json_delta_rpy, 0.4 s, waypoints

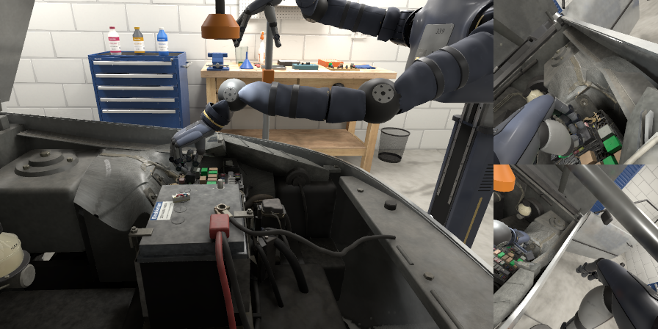R 598 -50 1136, 0 0 -100, 100 0 0, 96, tips 15 -12 123, 21 106 124, 4 106 125, -13 107 122, -28 104 102. L 783 166 845, 6 0 -100, -100 0 -6, 5, tips 14 -36 125, 23 -56 125, 6 -56 125, -10 -40 66, -21 -39 60. Camera 674 879 1173, -5 -91 -41, -100 5 1

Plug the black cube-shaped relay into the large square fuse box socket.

{"right": {"position": {"x": -4.1, "y": -1.9, "z": 0.0}, "rotation": {"roll": 0.0, "pitch": 0.1, "yaw": 0.0}}, "left": {"position": {"x": -1.8, "y": 3.9, "z": -36.0}, "rotation": {"roll": 0.1, "pitch": 0.4, "yaw": 0.1}, "grip": 0.04, "thumb": {"thumb_x": 0.6, "thumb_y": -3.1, "thumb_z": -1.0}, "index": {"index_x": 0.0, "index_y": 0.1, "index_z": 0.6}, "middle": {"middle_x": 0.0, "middle_y": -0.1, "middle_z": 0.6}, "ring": {"ring_x": -0.1, "ring_y": -0.1, "ring_z": -1.2}, "little": {"little_x": 0.4, "little_y": -0.3, "little_z": -0.8}}}
